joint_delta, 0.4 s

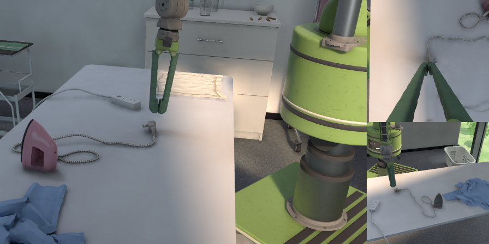R joints -35 54 110 31 14 38, 481 336 81, -1 14 -99, 54 83 11, 0. Torso joints 108. Camera -470 1128 587, 66 -63 -41, -67 -74 5

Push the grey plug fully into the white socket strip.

R561510529905546185552
